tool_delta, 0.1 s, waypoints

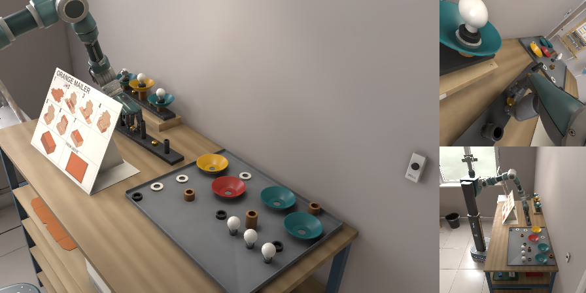R -311 747 1365, -1 100 -1, 89 0 -46, 14, tips 15 30 125, 23 60 125, 7 60 125, -10 42 59, -21 41 53. Base. Camera 787, 2 52 86, 100 -3 0

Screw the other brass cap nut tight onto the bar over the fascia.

R500500500500500500486t501508498i499496499m500498499r500500500l501500500 B499500500
